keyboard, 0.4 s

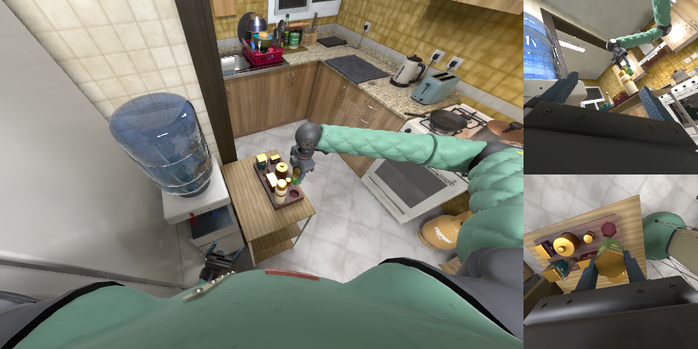R 154 605 439, 0 100 0, 33 0 -94, 44. L -151 816 189, 51 -73 45, 85 52 -12, 110. Base. Head -4 54. Camera 832, 0 81 58, 100 0 0

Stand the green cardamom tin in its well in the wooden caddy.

R> d9 f82 w6 q2 x10
